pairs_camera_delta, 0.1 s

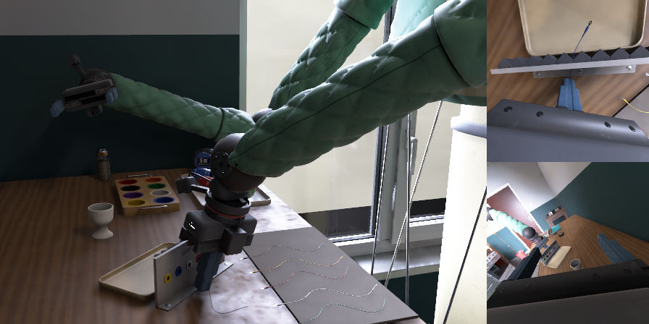R -347 -123 1178, 10 33 -94, -97 24 -2, 110. L -64 191 869, -28 91 30, 73 0 69, 0. Camera 431, 1 -97 -26

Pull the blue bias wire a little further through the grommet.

R: position x=+0 y=+0 z=+0 | L: position x=-5 y=-1 z=+6 rotation rx=+0.0 ry=-4.3 rz=-1.2
